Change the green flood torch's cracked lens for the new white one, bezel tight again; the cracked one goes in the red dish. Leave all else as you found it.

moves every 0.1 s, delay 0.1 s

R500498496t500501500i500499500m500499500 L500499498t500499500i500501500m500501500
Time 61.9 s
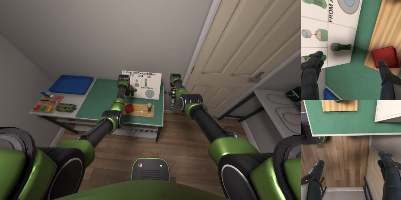C555 R550700387500600500503500600126t500425646i512574647m488574647e552614323 L449697407501588548497548412126t500575645i512426647m488426647e446634309

R499500497501498499500t500509500i500491500m500491500 L501499498500503500500t500491500i500509500m500509500
R497503497503496498500t500512500i500488500m500488500 L503499497500507501500t500488500i500512500m500512500
R493509497505492497500t500511500i500489500m500489500 L505500496501514503500t500489500i500511500m500511500
R489514496507488495500t500510499i500490499m500490499 L508500495501521504500t500489500i500511500m500511500
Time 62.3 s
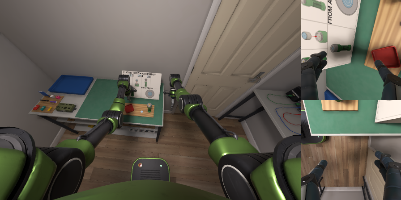C555 R549701387501600502500498600112t500435646i512564647m488564647e552615322 L450697407503588548493548412113t500566646i512436647m488436647e446635309

R486518496509484494500t500511500i500489500m500489500 L510501493501528505500t500489500i500511500m500511500
R484521495511481493500t500511500i500489500m500489500 L511500493500533506500t500489500i500511500m500511500
R483521493512479492500t500512500i500489500m500489500 L512501492500536506500t500489500i500511500m500511500
R482521491512478491500t500508500i500494500m500494500 L513500492500537506500t500497500i500502500m500502500
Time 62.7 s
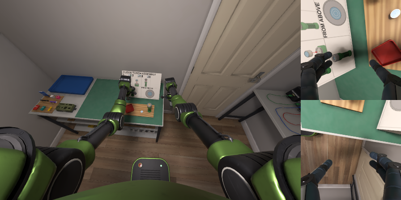C555 R544708387507599513481489597088t500447646i512552647m488552647e547625315 L453698405514588546462547421088t500553646i512448647m488448647e448636307

R483519489512478491500t500502500i500498500m500498500 L514501491500537507500t500486500i500510500m500510500
R483517487512478492500t500505500i500496500m500496500 L514500491501537507500t500499500i500501500m500501500
R484514485513478492500t500515498i500488499m500488499 L514500491501537507500t500488499i500510500m500510500
R484512483513478492500t500505500i500497500m500497500 L514500492501537507500t500503500i500499500m500499500
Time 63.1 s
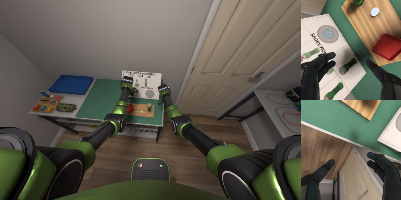C555 R539715384511595529454479587075t500454646i512546647m488546647e543637302 L458698403525589537428543446073t500545646i512455647m488455647e449638305

R485509482513479492500t500497500i500501500m500501500 L515500492501537507500i500499500m500499500
R486507481512479492500i500505500m500505500 L516500492500537507500t500505500
R487505480512479491500 L516500492500537507500
R488504480512478491500 L518500492500537507500
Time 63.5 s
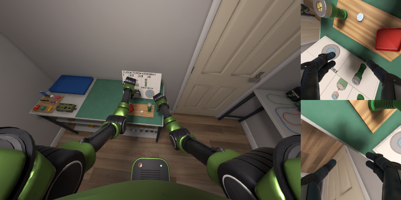C555 R533718379510589545432473568073t500455646i512544647m488544647e542648286 L463698400532592524408536483075t500546646i512455647m488455647e451639303

R488502480512478492500 L518500491501537507500
R488500481513478492500 L519500491501537507500
R488499482513478492500 L520500490501537507500
R488499483513479492500 L521500489500537506500
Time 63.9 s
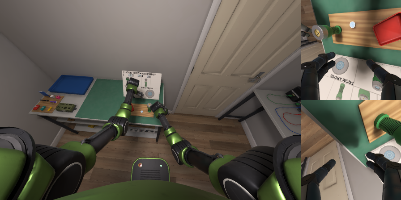C555 R529718373505580559414473544074t500454646i512545646m488545646e544654270 L470699397532594510407529525075t500546646i512455647m488455647e454640302

R488498485512479492500 L523500489500537506500
R488498487512479492500 L523500488500537506500
R486499490512478492500 L524501488501537506500
R484500492513478492500 L524501487501537506500
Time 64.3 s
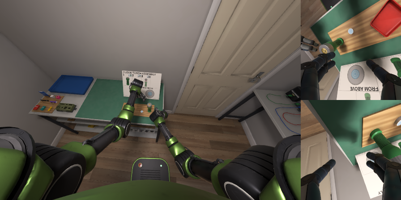C555 R524718369496571570404477517074t500454646i512545646m488545646e548658258 L477699394526596497425522563075t500547646i512455647m488455647e456641300

R482502494512478492500 L525501486501537506500
R480504496512477492500 L525501485501537506500
R477507499511477493500 L526501484501537506500
R474509501511477493500 L527501484501538506500
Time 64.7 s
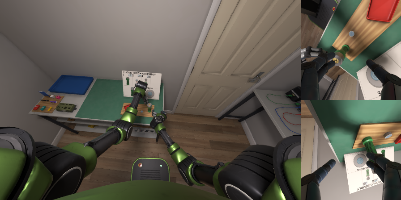C555 R518718367482562577402487488074t500454646i512545646m488545646e551659250 L485700389515598488458517589075t500547646i512455647m488455647e459643297

R473511502509478494500 L526501485501536506500
R474513502508479494500 L524501486501533505500
R477512502506482495500 L520501488501527504500
R481510501504486497500 L515500490501521503500
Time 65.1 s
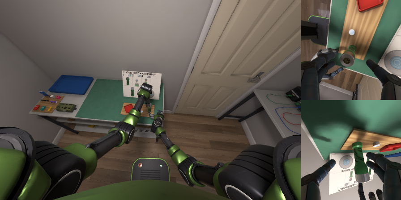C555 R508722368467556576407497462074t500454646i512545646m488545646e551659250 L494701384503599485497515599075t500547646i512455647m488455647e462644294

R487506501502491498500 L510500493501514502500
R493503500501495499500
hold
hold
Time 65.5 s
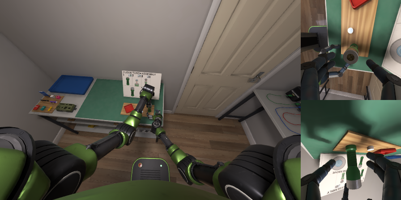C555 R504725369460555574412500453074t500454646i512545646m488545646e550659251 L497701382498599486513514598075t500547646i512455647m488455647e463645292

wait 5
R500499498 L500498498
R500498498
hold
L499499498
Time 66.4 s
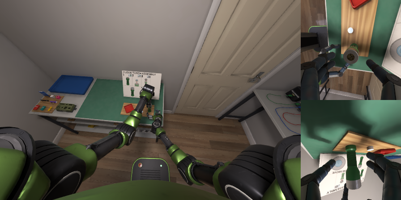C555 R504725369460555574412500453074t500454646i512545646m488545646e550659251 L497701382498599486513514598075t500547646i512455647m488455647e463645292

hold
hold
hold
R497501505t500505500i500495500m500495500 L500504498t500495500i500504500m500504500
R494502511t500507500i500494500m500494500 L501508498i500510500m500510500
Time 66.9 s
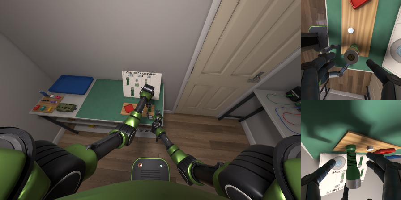C555 R504724369460555574412500453074t500454646i512545646m488545646e550659251 L497701382498599486513514598075t500547646i512455647m488455647e463645292

R491503516t500508499i500494500m500494500 L501512498i500505500m500505500
R490504518t500502500i500497500m500497500 L501512499t500495500i500505500m500505500
R490505518t500505500i500495500m500495500 L500512499t500495500i500503500m500503500
R491504517i500495500m500495500 L500510499500500499500t500497499i500503499m500503499
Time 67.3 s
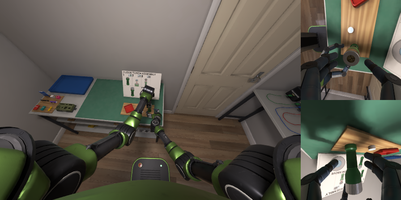C555 R501726374460554574412500453062t500461645i512540646m488540646e547658256 L497704382498599486513514598064t500541646i512461647m488461647e463645292

R492504514i500495500m500495500 L500509498t500490498i500509498m500509498
R493503511t500511498i500492499m500492499 L500507498t500496500i500503500m500503500
Rt500501500i500498500m500498500 Lt500500501i500499500m500499500
R498500503 L500502499t500504501
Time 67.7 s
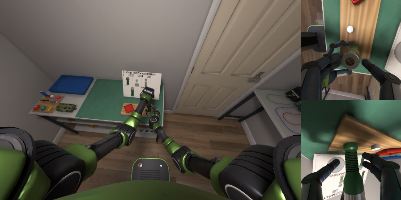C555 R499728379460554574412500453051t500466645i512534646m488534646e543656263 L498708382499599486513514598049t500533645i512467646m488467646e463645292

hold
hold
Ri500501500m500501500
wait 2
R499499499t500508500i500492500m500492500 L499499499t500495500i500505500m500505500
R499499500t500512500i500488500m500488500 L499499500
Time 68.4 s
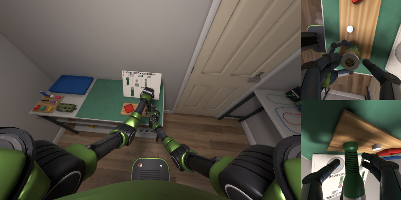C555 R498728380460555574412500453052t500465645i512534646m488534646e543656264 L498708382499599486513514598056t500537646i512464646m488464646e463645292

Rt500512500i500488500m500488500 Lt500495500
Rt500511500i500489500m500489500 L499499500500499500500t500495500i500505500m500505500
Rt500507498i500495499m500495499 Lt500495500i500505500m500505500
Rt500515494i500488496m500489496 Lt500495500
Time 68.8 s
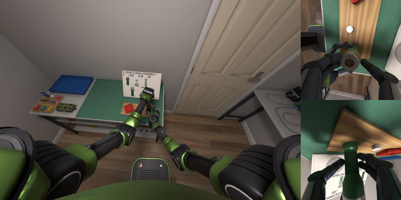C555 R498728380460555574412500453029t500477646i512523647m488522647e542656265 L497708382499599486513514598046t500532646i512469646m488469646e463645292

Rt500524488i500481492m500482492 L500499499500499500500t500495500i500504500m500504500
R500499500t500525488i500479492m500481492 Lt500499500i500501500m500501500
Rt500526488i500478492m500479492 L500501499500499500500t500489497i500509498m500509498
L500502499500499500500t500479492i500517495m500518495
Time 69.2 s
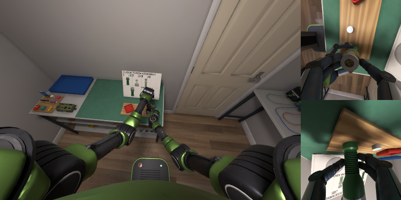C555 R498728380460555574412500453025t500480644i512522646m488521646e542656265 L497708382499599486511514598040t500528646i512471647m488471647e463645292

Lt500472488i500523493m500524493
L500501499500498500500t500474489i500523493m500523493
L500501499500495500500i500524493m500524493
L500501499500491500500t500475490
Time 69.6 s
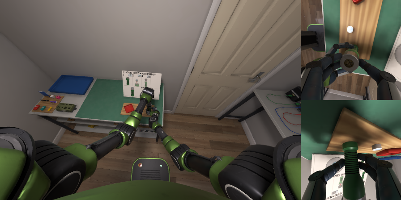C555 R498728380460555574412500453025t500480644i512522646m488521646e542656265 L497709382499599486510514598036t500525644i512472646m488472646e463645292

L499501498500485501500
L499501498500481501500
L499501499500478501500
L499501499500476500500
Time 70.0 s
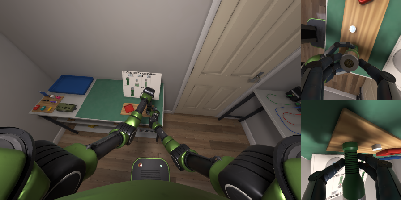C555 R498728380460555573412500452025t500480644i512522646m488520646e542656265 L497709382501599486496514599036t500525644i512472646m488472646e464644293

L500501498500473500500
L499500498500472500500
L499499498500472500500
L499498498500473501500
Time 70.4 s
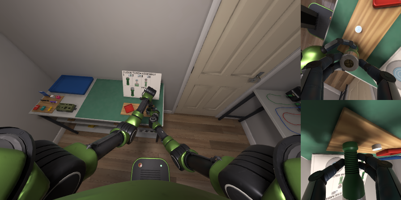C555 R498728380460555573412500452025t500480644i512522646m488520646e542656265 L497709382505599486468515594036t500525644i512472646m488472646e465643294

L500498498500474501500
L500498498500476501500
L500498499500484500500
hold
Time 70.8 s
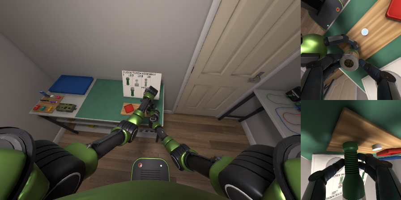C555 R498728380460555574412500452024t500480644i512522646m488520646e542656265 L497709382508599488441514579036t500525644i512472646m488472646e467642295

L500498499500497500500
hold
hold
hold
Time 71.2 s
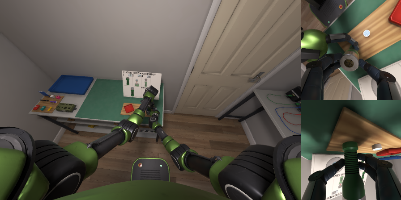C555 R498728380460555574412500453024t500480644i512522646m488520646e542656265 L497708382509599489435514574036t500525644i512472646m488472646e467642296

hold
hold
L500498499
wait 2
L500498499500487500500
L500498498500472500500
L500498498500455500500
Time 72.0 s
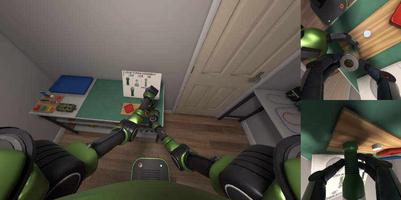C555 R498728380460555574412500453024t500480644i512522646m488520646e542656265 L497708382510599490429514569036t500525644i512472646m488472646e468641296

L500498498500444500500
R499499499501500500500 L499497498500437500500
L499497497500434500500
L500498497499433500500
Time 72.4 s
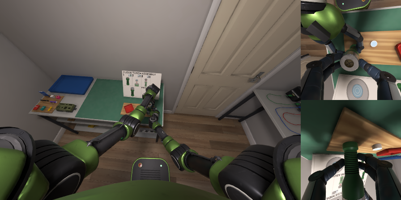C555 R498728380460554574412500453024t500479644i512522646m488520646e542656265 L497708381515599498402515513036t500525644i512473646m488473646e470637301

L500497497499433500500
L501497498499434500500
L501497498499434500500
L501497498499434500500
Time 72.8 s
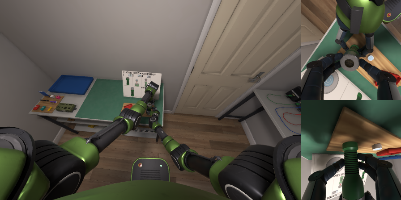C555 R498728380460554574412500453025t500479644i512522646m488520646e542656265 L497708381511599509422514440036t500526644i512473646m488473646e471630308

L501497498499433500500
Ri500477491 L501497498499433500500
L501497499500433499500
L501498499500434499500
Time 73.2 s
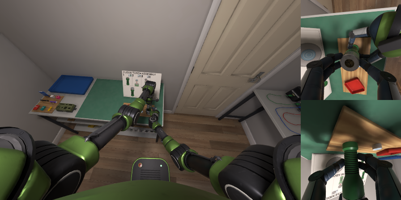C555 R498728380460554574412500452024t500479644i512521646m488520646e542656265 L497708381501599514487514402036t500526644i512473646m488473646e470627312

L501498499500434499500
L501498499500434499500
L502498500500433499500
L501498500501433499500
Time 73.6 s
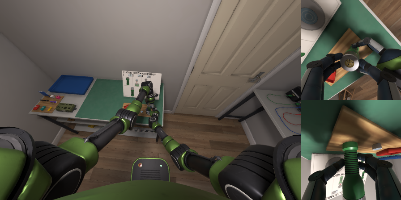C555 R498728380460554574412500452024t500479644i512521646m488520646e542656265 L497708381491599511560514421036t500526644i512473646m488473646e466632309

L501498500501434499500
L500498500501434499500
L500498500500434499500
L500498500500434500500
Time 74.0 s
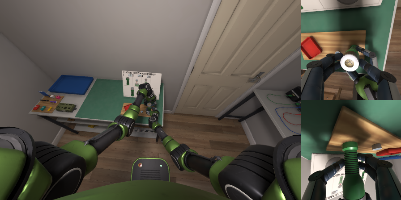C555 R498728380460554574412500452024t500480644i512521646m488520646e542656265 L498708381486599501598514487036t500526644i512473646m488473646e462639301

L500498500500434500500
L500498500501435500500
L500498500501438500500
L501497500501456500500t500474491i500523492m500523492
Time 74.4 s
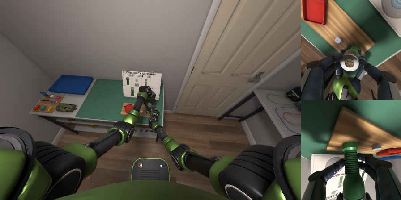C555 R498728380460554574412500452024t500480644i512522646m488520646e542656265 L497708382489599490578514560036t500526644i512473646m488473646e461644295

hold
hold
hold
L500498499
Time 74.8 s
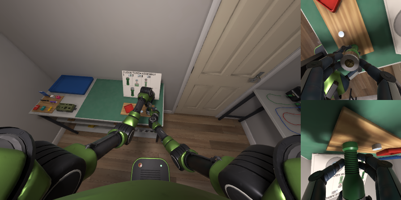C555 R498728380460554574412500452024t500479644i512521646m488520646e542656265 L498708382492599488558514580036t500526645i512473646m488473646e462645293

hold
Lt500487496i500512497m500512497
Lt500500499i500501500m500501500
L500498499500502500500t500501500i500499500m500499500
L500498499500505500500t500502500i500497500m500497500
L500498499500518500500t500503500i500496500m500496500
L500499498500538500500t500508501i500493500m500493500
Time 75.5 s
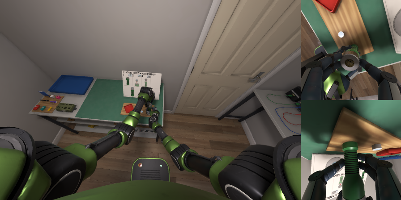C555 R498728380460554574412500453024t500480644i512522646m488520646e542656265 L498708382492599489560514579041t500528645i512471647m488471647e462645293

L500499497500555500500i500493500m500493500
L501500497500565500500i500496500m500495500
L501500497500568499500t500503500m500498500
L501499498500569499500
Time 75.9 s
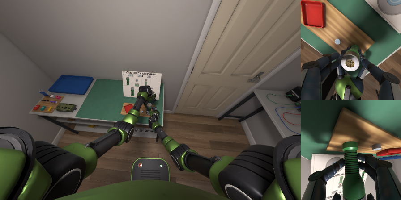C555 R498728380460554574412500453024t500480644i512521646m488520646e542656265 L497708381486599494592515537054t500536646i512464647m488464647e461643296

L500499498500569499500
L500498498500569499500
L500499498500569499500
Rt500525489m500479491 L500499497499569499500
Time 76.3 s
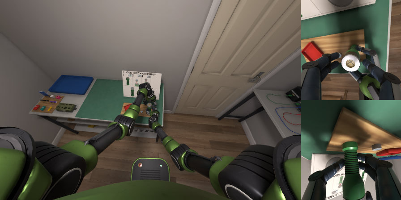C555 R498728380460554574412500453024t500480644i512522646m488520646e542656265 L497708381487599506589515458056t500537646i512464647m488464647e463638303

L499499497499569500500
L499498497499568500500
L498498498500568500500
L499498498500568500500
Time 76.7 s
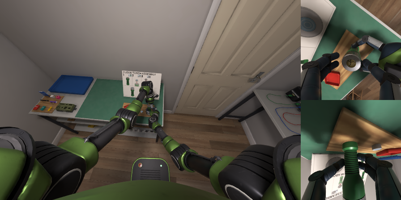C555 R498728380460554574412500453024t500480644i512521646m488520646e542656265 L497708381496599514530514406056t500537646i512464647m488464647e467630310

L499498498500569500500
L499499498499569501500
L499499499500569501500
L499499500500569501500
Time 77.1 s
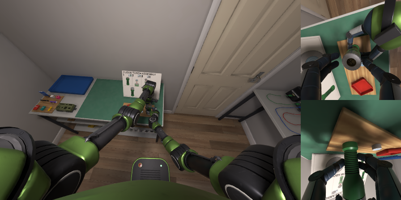C555 R498728380460554574412500453024t500480644i512521646m488520646e542656265 L497708381508599512452515414056t500537646i512464647m488464647e470628311

L499499499500569500500
L499499499500569501500
L499499500501569500500
L499499500501569500500
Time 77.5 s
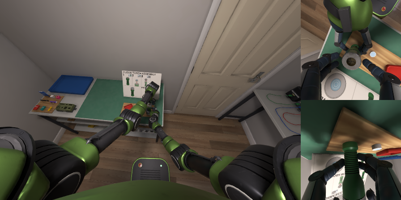C555 R498728380460554574412500453024t500480644i512521646m488520646e542656265 L497708381515599503404515476056t500537646i512464647m488464647e471632306

L500499500501569500500
L500499499501569501500
L500499499501568500500
L500499499501568500500
